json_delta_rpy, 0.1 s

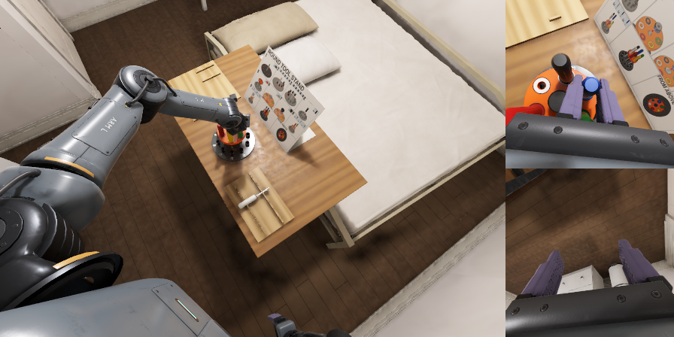R 63 -173 171, -20 15 -97, -60 -80 0, 80. L 614 424 188, 52 38 -77, 58 -81 0, 23. Base. Camera 204 34 1014, 29 22 -93, 61 -79 0

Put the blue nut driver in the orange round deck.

{"left": {"position": {"x": 0.0, "y": 0.0, "z": -0.4}, "grip": 0.36}}
